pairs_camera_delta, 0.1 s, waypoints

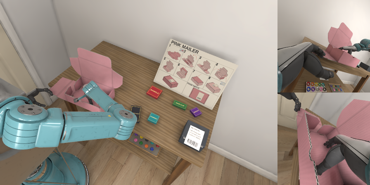R -298 31 1024, -8 61 79, -38 -75 55, 96, tips 15 -13 123, 21 104 125, 2 105 125. L -548 40 1008, 93 37 3, -33 85 -40, 64, tips 15 -6 125, 22 -86 126, 8 -84 125. Base. Camera 841, 8 -64 -76

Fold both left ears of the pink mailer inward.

R: position x=-1 y=+8 z=+4 rotation rx=-1.7 ry=+0.1 rz=-0.4 grip=-1 thumb thumb_x=+0 thumb_y=+1 thumb_z=+1 index index_x=+0 index_y=+2 index_z=+0 middle middle_x=+4 middle_y=-2 middle_z=+2 | L: position x=+12 y=-25 z=-1 rotation rx=+19.1 ry=+4.4 rz=+3.0 grip=+4 thumb thumb_x=+0 thumb_y=+0 thumb_z=+0 index index_x=-1 index_y=-1 index_z=+0 middle middle_x=-11 middle_y=-8 middle_z=+1 | base forward=+0 left=+0 turn_left=+0.0
